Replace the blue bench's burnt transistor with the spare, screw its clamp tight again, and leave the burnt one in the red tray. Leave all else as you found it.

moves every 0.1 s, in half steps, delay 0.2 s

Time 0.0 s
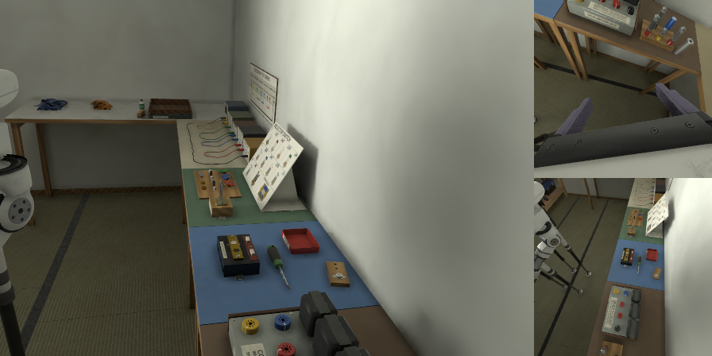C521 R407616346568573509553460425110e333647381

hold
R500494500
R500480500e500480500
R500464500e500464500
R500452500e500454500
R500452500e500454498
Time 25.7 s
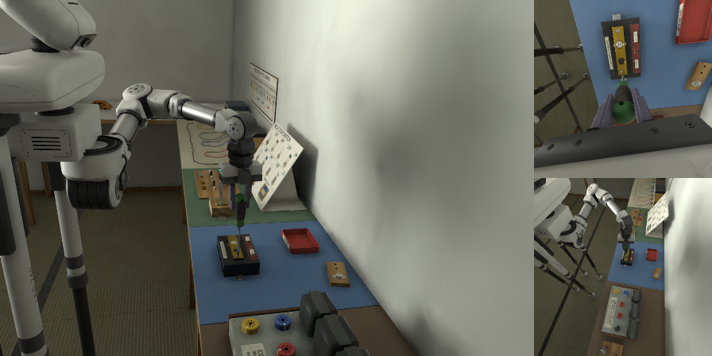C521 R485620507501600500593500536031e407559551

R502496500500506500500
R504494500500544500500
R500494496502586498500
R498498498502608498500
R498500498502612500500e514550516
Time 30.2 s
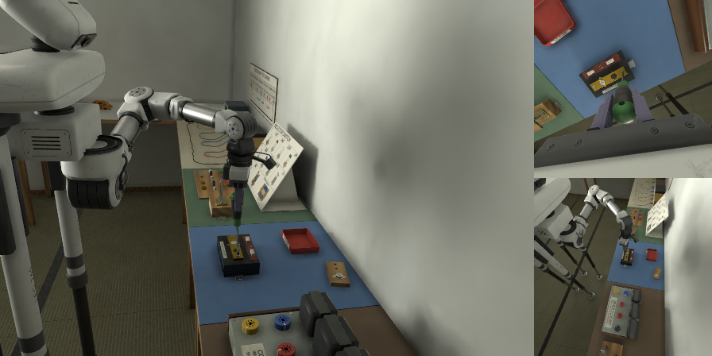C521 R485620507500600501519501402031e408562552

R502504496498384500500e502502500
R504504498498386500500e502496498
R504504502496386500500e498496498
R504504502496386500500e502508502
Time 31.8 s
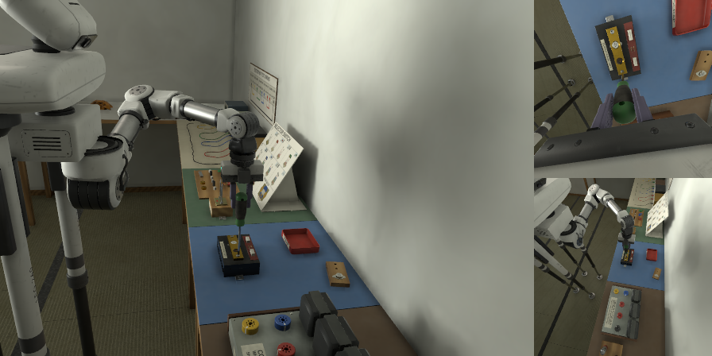C521 R486619507500600499600500505031e408562552

R496500498502612498500
R498500500502612500500
R498500500502612500500
R500500500502612500500
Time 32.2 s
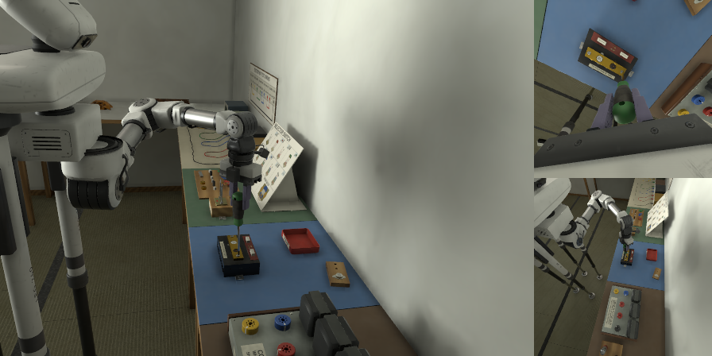C521 R485619507500600500572500430031e410572555

R496500500502612498500e498508502
R496500506500612498500
R500500506500612500500e494494500
R502500502502612500500
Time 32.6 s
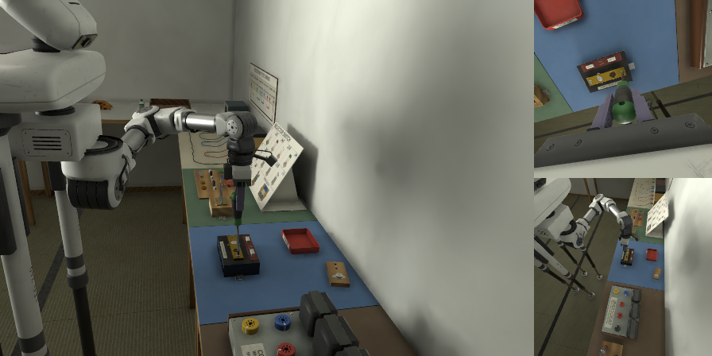C521 R485619507500600500497500400031e411576556

R500500502502612498500e496496500
R498500504500614498500e494500500
R498498502502614498500e498502500
R500500502502612498500e500496498
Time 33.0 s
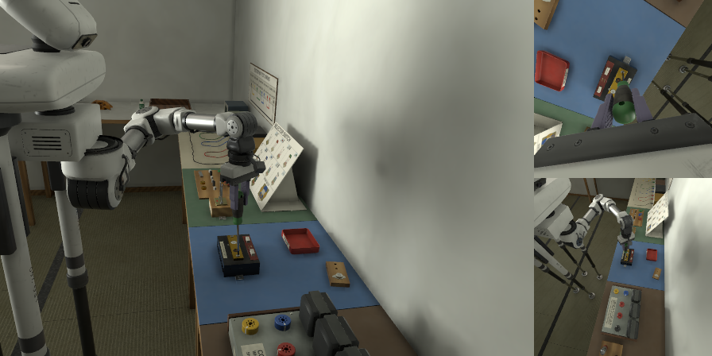C521 R485619508500600499425500434031e410576556

R504500502502612500500
R504500502502612500500e502490498
R504500498502612500500
R500498500502612498500e504508500
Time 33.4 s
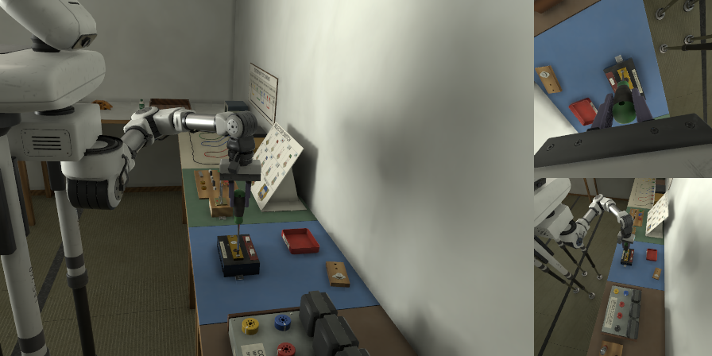C521 R485619508500600500402500521031e411576556

R502500502500614498500e500498498
R506500502500614500500
R504500498502612500500e502492500
R502502496502604498500e500496500
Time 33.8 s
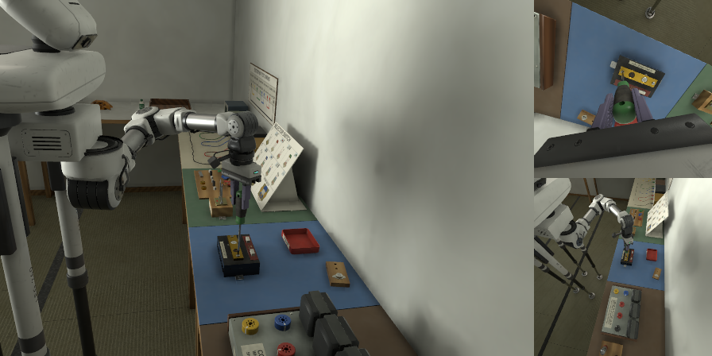C521 R486619508500600499441500581031e412577556

R498504498502566498500
R500508500500518500500
R500506502500460500500
R498504500500414500500
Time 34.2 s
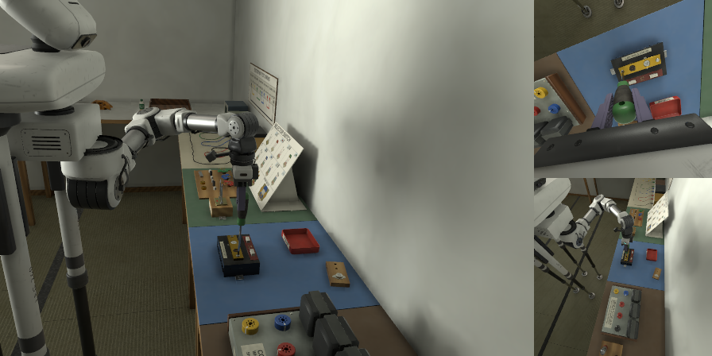C521 R486620508500600499485501599031e412577556

R496504500500390500500e484458492
R500504504498386502500
R498504502498386502500e490472494
R498504502498384502500
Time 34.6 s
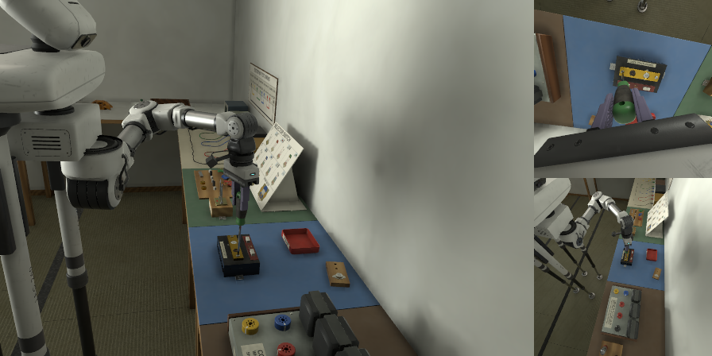C521 R486620508500600499425501566031e409570555

R498504498500384502500
R498504500498386502500e488466490
R498504496500386502500e496490498
R498504498498384502500e498498500
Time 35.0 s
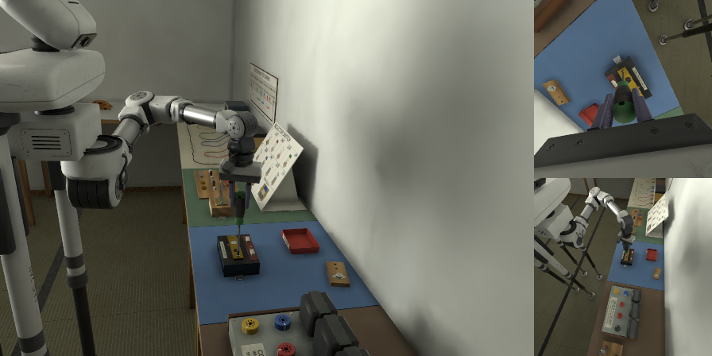C521 R485620508500600500401500489031e407563553

R496504496498386500500e500504500
R498504496498386500500e498500500
R502504496498386502500e502508504
R502504498496384502500e502500500
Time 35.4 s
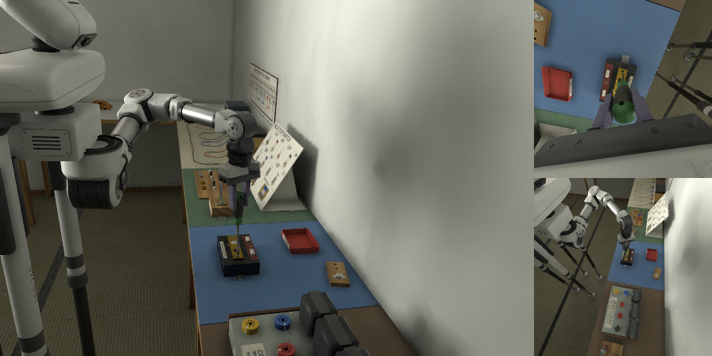C521 R485620508501600500441501420031e407562552

R500504494498384500500e500504502
R500504496498386500500
R502504496498386500500e502502500
R502504498496384500500e502508502
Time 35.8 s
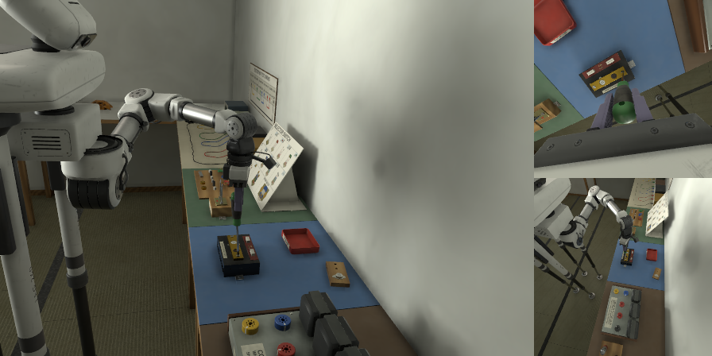C521 R485620507500600501519501402031e408561552

R504504500496384500500e504514504
R504504500496386500500
R504504498498386500500e502490496
R504504500498384500500e504510502
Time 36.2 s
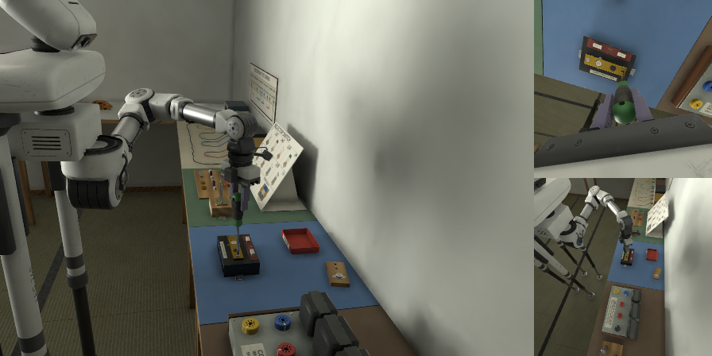C521 R485619507500600500585500447031e408561552

R504504500498384500500e502506502
R504504500498394500500
R504504498500432500500
R504504500500472500500
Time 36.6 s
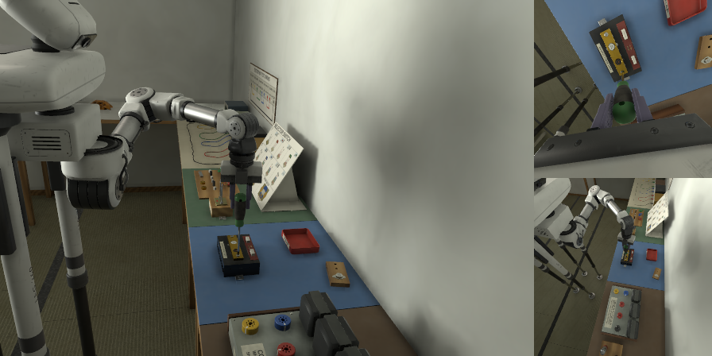C521 R486619507500600500597500525031e408560551

hold
R500504502498498498500
hold
hold
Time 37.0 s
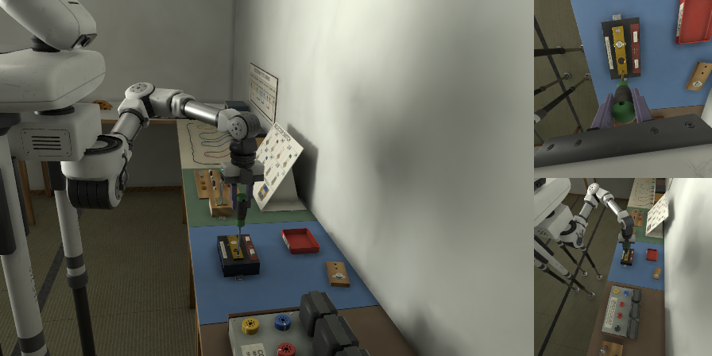C521 R486619507499600500593501536031e408558551

R502500500e502512504
R500494500500506498500e506528508
R500494498500544498500e510550516
R500498498500586498500
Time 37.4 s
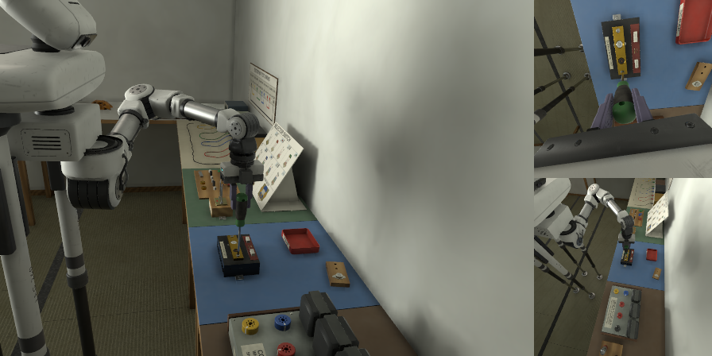C521 R486619507500600500594501535031e409561552

R496500498502608498500e508536510
R496500498502612498500
R494500498502612498500
R498500500502612500500
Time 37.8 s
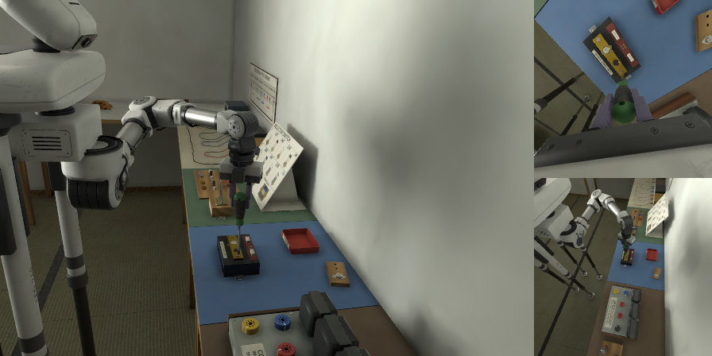C521 R486619507500600500594499465031e410570554

R500500504500612500500
R500500504500612500500e504522504
R496500502502612498500e492494500
R498498500502614498500e494492500
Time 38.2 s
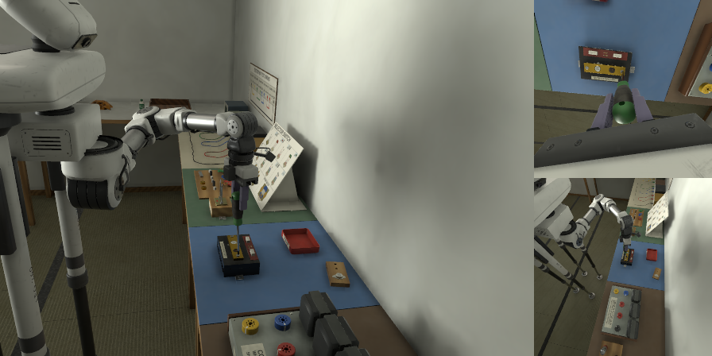C521 R485619507500600499538499407031e412577556

R498498502502614498500e496498500
R502500506500612500500e496502502
R502500506500612500500e498504502
R498500502502612498500e494496500
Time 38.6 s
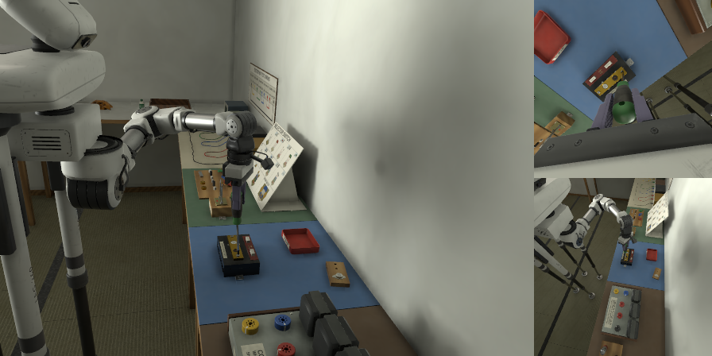C521 R485619508500600500457500410031e411576556

R500500500502612498500
R500500502502612498500e500496498
R504500502502612500500e498498502
R504500502502612500500e500492500
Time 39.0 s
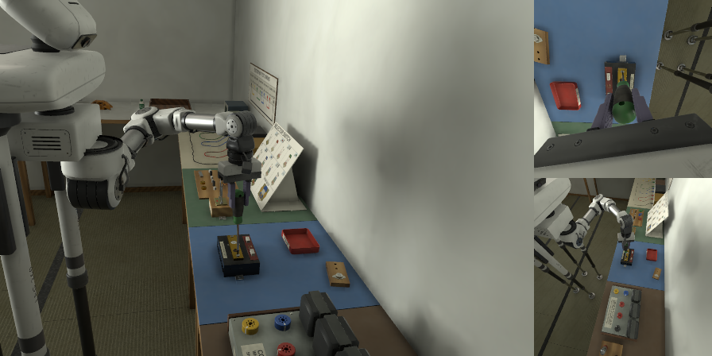C521 R485619508500600499405500470031e411576556

R504500500502614500500e502496500
R502500500502614498500e502504500
R500500500502612498500e502498498
R504498502500612500500
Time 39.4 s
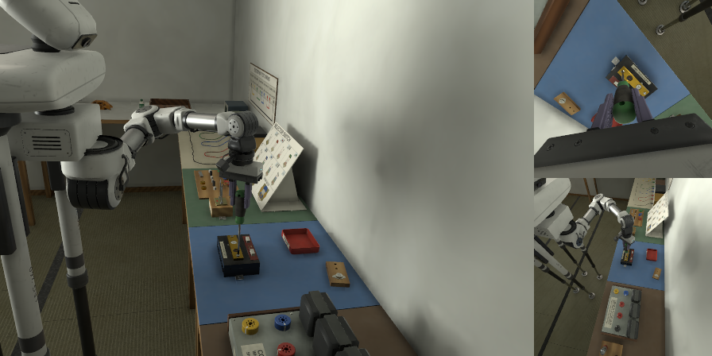C521 R486619508500600500413500550031e411576556

R504498498502612500500e502500502
R502502496502606498500e502494498
R498504498502568498500
R500508498500518500500
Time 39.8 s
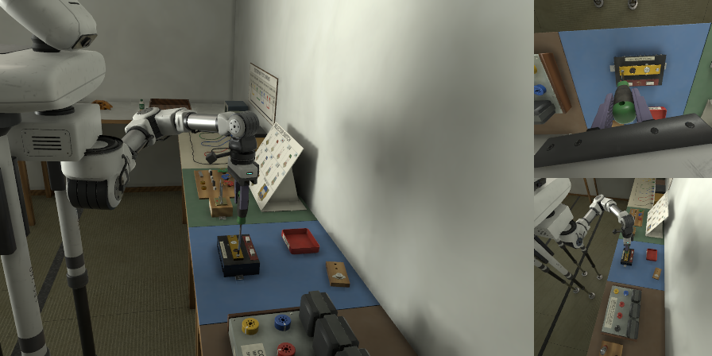C521 R486619508500600500476500597031e412576556

R502508504498458502500
R502506504498412502500e488466494
R496504502500390500500
R494504500500386500500
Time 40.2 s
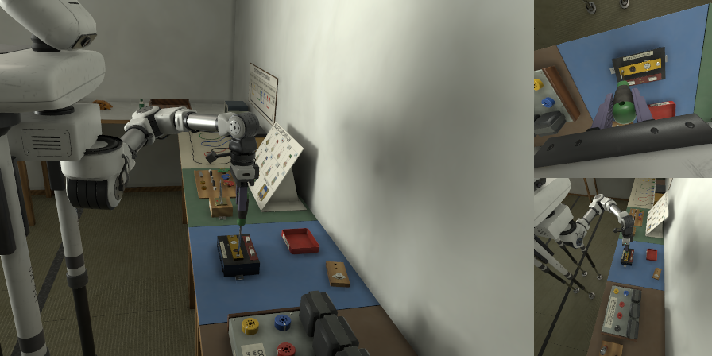C521 R486619508500600499457501590031e411573555

R498504500500386502500e490476496
R498504500498386502500
R498504500498386502500
R498504500498384502500
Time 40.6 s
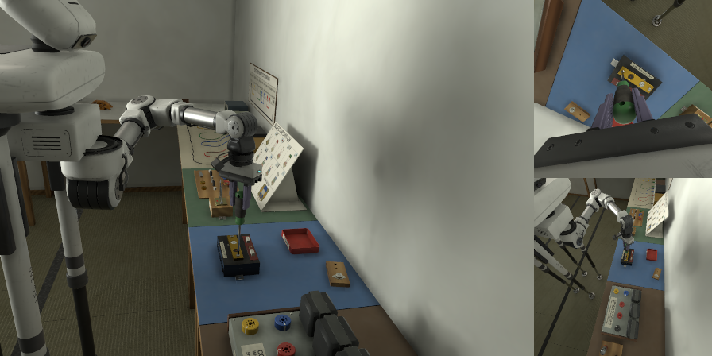C521 R485619508500600500405500530031e408566554

R498504498498384502500e496486496
R498504498498386502500e502498498
R498504496498386502500e502506502
R500504496498386502500e504512504
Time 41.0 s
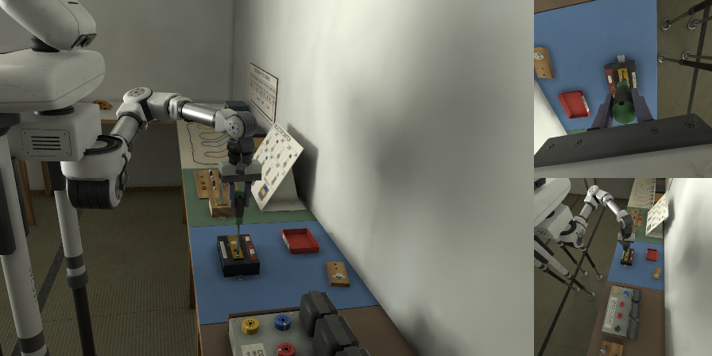C521 R485619508500600500413500450031e407562552

R500504496498386502500e504508502
R498504494498386500500e502504500
R500504494498384500500e502502500
R502504494498384500500e504506502
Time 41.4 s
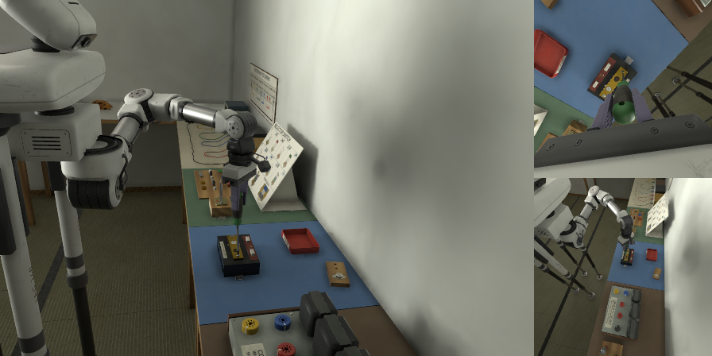C521 R485619507500600500478500402031e407562552

R504504498496386502500e504502500
R502504498496386500500e502504500
R504504496498384500500e504500500
R504504496498386500500e502498500
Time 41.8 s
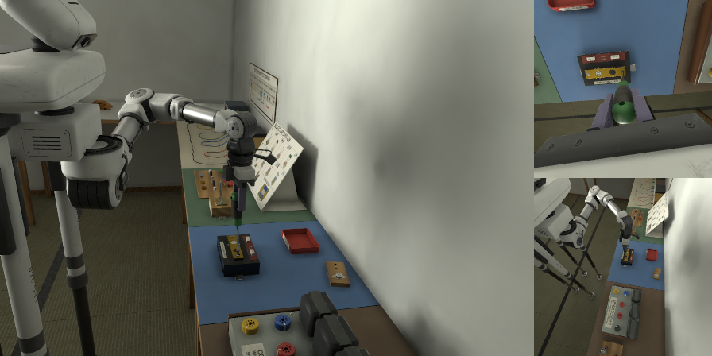C521 R485619507500600500557500418031e408562552

R504504500496386500500e502508502
R506504502496384500500e500508502
R506504500498384500500e500496498
R504504502498394500500e502504500
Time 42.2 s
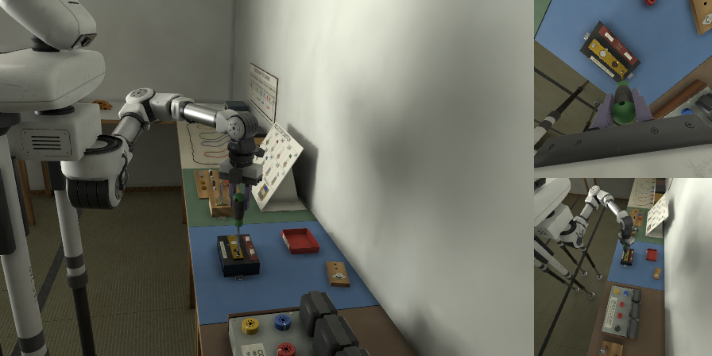C521 R486619507500600500599500486031e409562552

R502504498500432498500
R502504498500472498500
hold
R502504500
